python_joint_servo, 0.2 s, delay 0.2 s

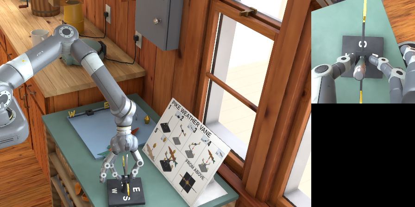R joints -28 72 -66 113 47 47 125, 474 -303 848, -15 -42 -90, -93 37 -2, 30, tips 0 -30 176, 30 94 176, 0 24 178, -30 95 176. Torso joints 787. Base. Camera -104 -1378 1979, 46 71 -54, 86 -51 7
arm.servo_j([-0.496, 1.252, -1.151, 1.966, 0.828, 0.824, 2.185])
arm.gripper.move(0.030)
arm.move_thumb(0.000, -0.030, 0.176)
arm.move_index(0.030, 0.094, 0.176)
arm.move_middle(0.000, 0.024, 0.178)
arm.move_ring(-0.030, 0.095, 0.176)
torso.move(0.787)
base.move(0.000, 0.000, 0.000)

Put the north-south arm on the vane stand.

arm.servo_j([-0.494, 1.250, -1.150, 1.961, 0.819, 0.835, 2.185])
arm.gripper.move(0.045)
arm.move_thumb(0.000, -0.036, 0.175)
arm.move_index(0.030, 0.109, 0.168)
arm.move_middle(0.000, 0.033, 0.178)
arm.move_ring(-0.030, 0.109, 0.168)
